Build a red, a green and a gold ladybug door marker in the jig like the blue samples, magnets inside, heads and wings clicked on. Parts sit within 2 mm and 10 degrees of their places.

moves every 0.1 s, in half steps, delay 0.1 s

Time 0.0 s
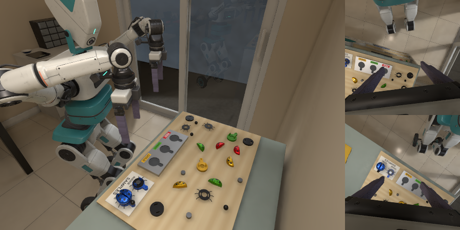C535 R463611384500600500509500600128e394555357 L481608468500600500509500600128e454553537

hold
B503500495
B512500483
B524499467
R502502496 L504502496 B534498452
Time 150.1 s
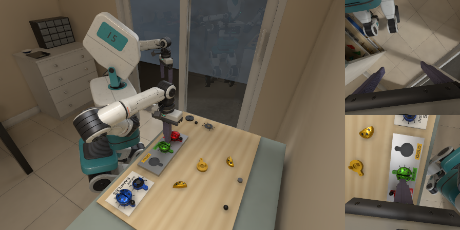C535 R494654415500600500413500550000e440589362 L486649565500600500456500590128e419600595

R500510500
R500516500
R500522500
R500526498
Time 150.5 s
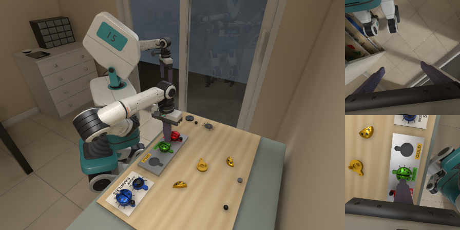C535 R494655415500600499413501550000e440589362 L485649565500600500456500590128e419600595

R500526500
R502524500
R500514500
R500504500
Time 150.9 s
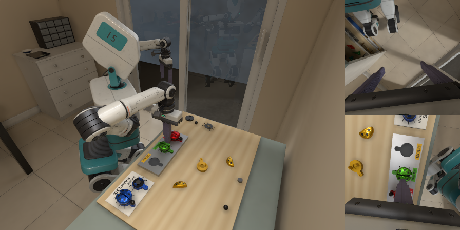C535 R494655415500600499413500550000e441588362 L485649565500600500456500590128e419600595

R500502500
hold
hold
hold
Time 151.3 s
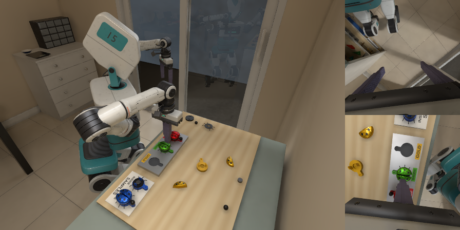C535 R494654415500600500413500550000e440589362 L486649565500600500456500590128e419600595

R504480502500498500536
R509462511500496500500
R529462536500488500500
R552474562500476500500
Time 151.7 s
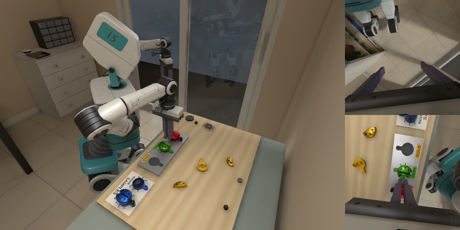C535 R497648418500600499411501546030e444585365 L485649565500600500456500590128e419600595

R566488581500464500500
R572496588502456500500e613472551
R574498590502452500500e617486551
R574500590502450500500e612498555
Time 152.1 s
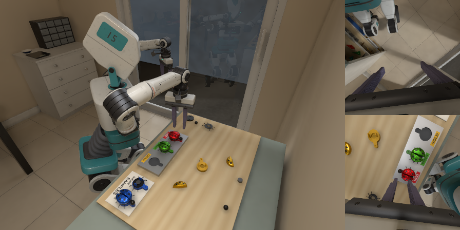C535 R512646436499600499401499517036e467577377 L486649565500600500456500590128e419600595

R574504590502452498500e608506560
R574510588502454498500e606522558
R566516577502462498500e594532553
R554524562502470498500e573532544
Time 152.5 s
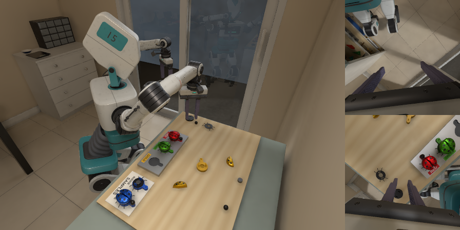C535 R527648455499600499401499483036e490581390 L486649565500600500456500590128e419600595

R535528541502480498500e546522530
R520530524502488498500e525514516
R509524511
R504514502
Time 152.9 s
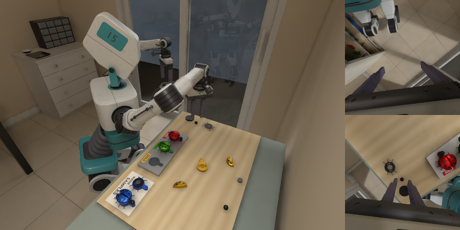C535 R532654461500600500404500473036e497584395 L486649565500600500456500590128e419600595

R500506498
R500502500
hold
hold
R500520500
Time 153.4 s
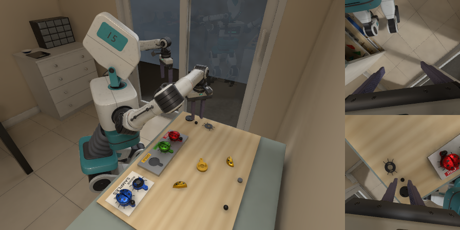C535 R532655461500600500404500473036e497585395 L486649565500600500456500590128e419600595

R500538498
R500542498
R500534500500500500464
R500522500
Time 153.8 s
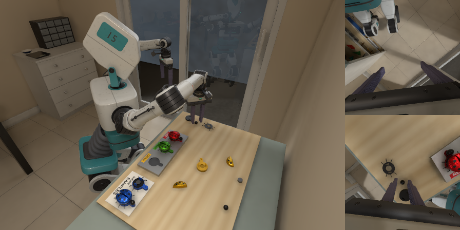C535 R532663461500600500404500473036e499586394 L486649565500600500456500590128e419600595

R500510500
R500502500
hold
hold
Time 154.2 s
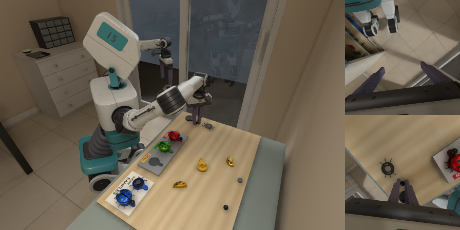C535 R532664461500600500404500473016e499586394 L486649565500600500456500590128e419600595

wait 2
R500476500
R498452496500498500500e490494493
R488434479500490500500e482494479
R475430458500480500500e473498458
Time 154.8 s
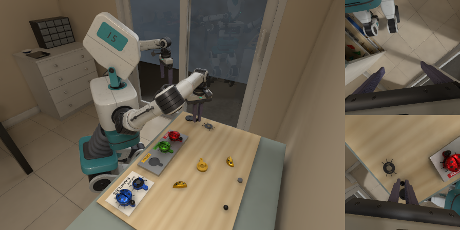C535 R531655459500600500405500470016e497585392 L486649565500600500456500590128e419600595

R461444431500472500500e467514433
R449466410498466500500e464536413
R443484401498460502500
R441494399498458502500
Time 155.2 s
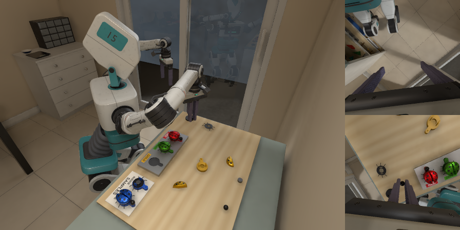C535 R521646442501600501415501447016e489593374 L486649565500600500456500590128e419600595

R441500397498456502500
R445502400498458502500e463582429
R457504425496468502500e470562452
R470504450496480502500e484544473
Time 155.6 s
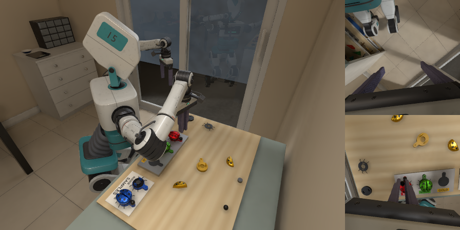C535 R509647422501600501434502425016e482610358 L486649565500600500456500590128e419600595

R475504458496486502500e480528478
R477502460498486502500e462512477
R477502460500486500500e447502478
R477506460500488500500e444506476
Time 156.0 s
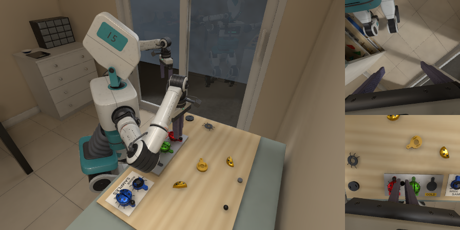C535 R504647413500600500443500418016e474615353 L486649565500600500456500590128e419600595

R475512456498488500500e442508478
R475518456498488500500e435508479
R482524469500492500500e439502485
R491530483500496500500e448490494
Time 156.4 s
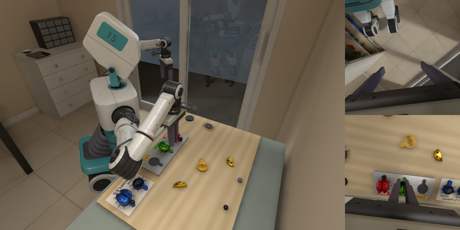C535 R499651405500600500449501414016e461617349 L486649565500600500456500590128e419600595

R498526496e464484499
R500516500e478484502
R500508500e484486503
Re486484505
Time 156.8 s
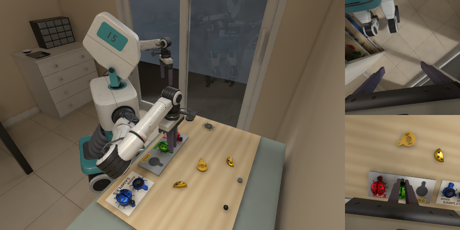C535 R499655404500600500450500413016e455613349 L486649565500600500456500590128e419600595

hold
hold
hold
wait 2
R500502500e492490503
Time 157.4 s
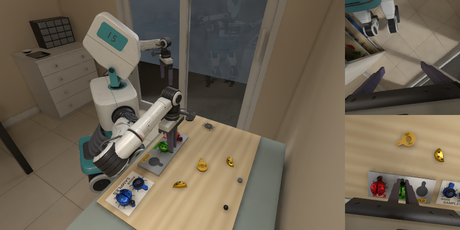C535 R499655404500600500450500413016e454612349 L486649565500600500456500590128e419600595

R502504500500502500500e486482505
R500508500e486484505
R500512500e486488503
R500514498e484490503
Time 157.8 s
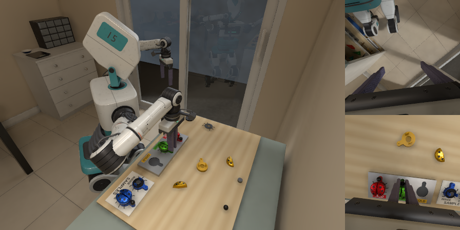C535 R499656404500600500449500414016e451609350 L486649565500600500456500590128e419600595

R500514500e484486505
R500512500e486486505
R500510500e488486505
R500506500e492492503
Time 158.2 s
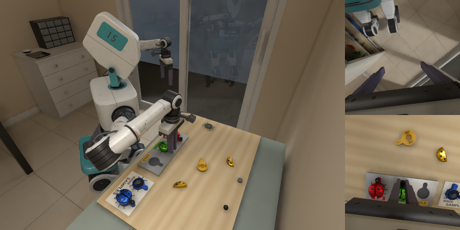C535 R499659404500600500449500414016e448606351 L486649565500600500456500590128e419600595

hold
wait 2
R500508500
R500512500
R500514500
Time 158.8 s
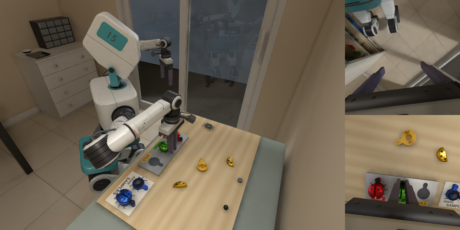C535 R499659404500600500449500414016e447606351 L485649565500600500456500590128e419600595

R500516500
hold
R500514500
R500506500
R500500500
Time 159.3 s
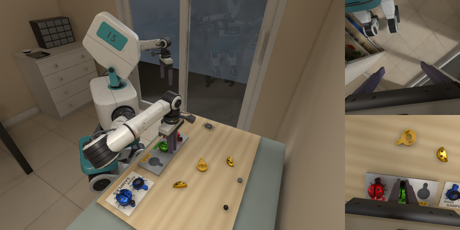C535 R499659404500600500449500414016e447606351 L485649565500600500456500590128e419600595

R500496500
R500494500
hold
hold
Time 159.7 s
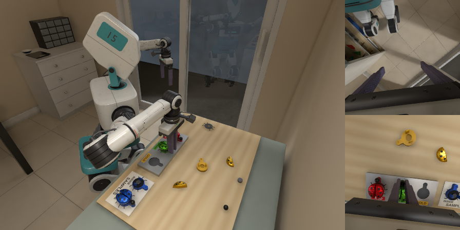C535 R499659404500600500449500414016e447605352 L486649565500600500456500590128e419600595

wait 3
R500504500
R500506500500500500511
R500504500
R500502500
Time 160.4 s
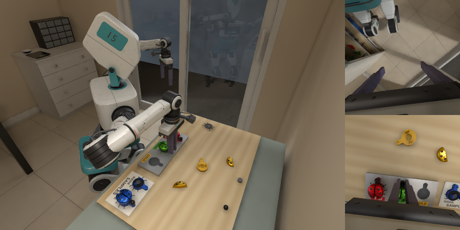C535 R499659404500600500449500414026e447606351 L486649565500600500456500590128e419600595

hold
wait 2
R500498500
R500496500
R500492500
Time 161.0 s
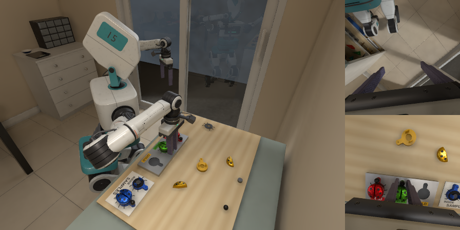C535 R499659404500600500449500414027e447606351 L486649565500600500456500590128e419600595

R500482500
R500472500
R500476500
R500486500
